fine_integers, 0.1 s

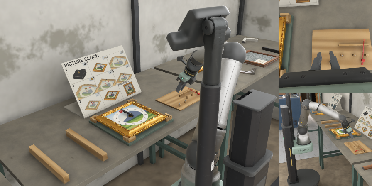R 459 -398 91, 47 2 -88, 6 -100 1, 23. Base. Camera -457 782 764, 65 -63 -42, -70 -71 -3
45860,-39820,9109,-30414,-904,-7612,2319,0,0,0

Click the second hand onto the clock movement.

44777,-45817,8675,-30469,53,-7956,2319,2,20,0
